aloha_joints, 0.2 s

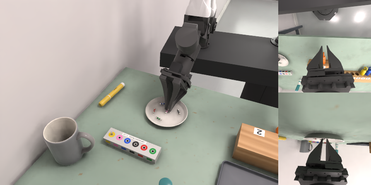R joints -4 6 158 -36 97 7, 393 -337 17, 77 -17 -62, 23 97 1, 11. L joints 51 31 80 68 90 52, 272 -19 110, 0 -1 -100, -1 100 -1, 14. Camera 862 -247 489, -70 -28 -66, -35 94 -3
[0.892, 0.539, 1.398, 1.193, 1.567, 0.904, 0.18, -0.064, 0.107, 2.764, -0.627, 1.695, 0.114, 0.15]

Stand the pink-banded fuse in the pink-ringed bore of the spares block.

[0.892, 0.539, 1.398, 1.193, 1.567, 0.904, 0.18, -0.064, 0.107, 2.764, -0.627, 1.695, 0.114, 0.09]
